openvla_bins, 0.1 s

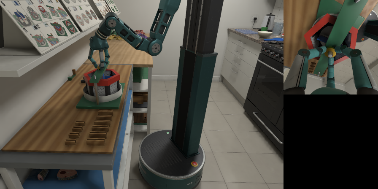R -222 -154 998, -3 89 45, 99 9 -10, 27, tips 0 -23 152, 18 10 152, -18 11 152. Base. Camera 527, 0 -88 -47

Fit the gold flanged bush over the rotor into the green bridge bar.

128 129 128 128 128 128 20 128 128 128 128 128 128 128 128 128 128 128 128
